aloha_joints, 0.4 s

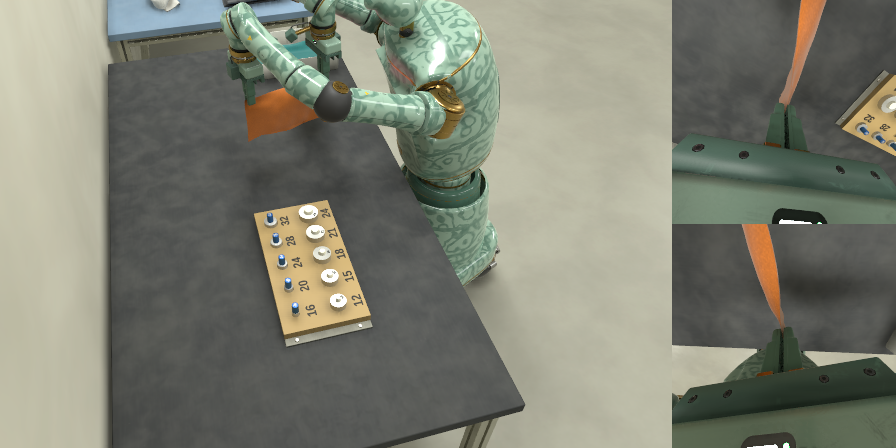R joints 135 7 -73 101 -108 129 34, 409 26 199, 0 1 -100, 34 -94 -1, 2. L joints 132 16 -83 67 160 -142 -50, 614 101 200, -1 0 -100, -34 94 0, 2. Torso joints 117. Base. Camera 643 1410 1078, -13 -68 -72, -98 19 0
[2.309, 0.286, -1.442, 1.167, 2.794, -2.479, -0.875, 0.02, 2.363, 0.130, -1.281, 1.756, -1.889, 2.249, 0.589, 0.02, 0.117, 0.000, 0.000, 0.000]

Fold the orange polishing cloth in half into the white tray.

[2.310, 0.288, -1.442, 1.171, 2.795, -2.479, -0.874, 0.00, 2.364, 0.129, -1.280, 1.757, -1.889, 2.249, 0.593, 0.00, 0.117, -0.015, -0.106, -0.116]
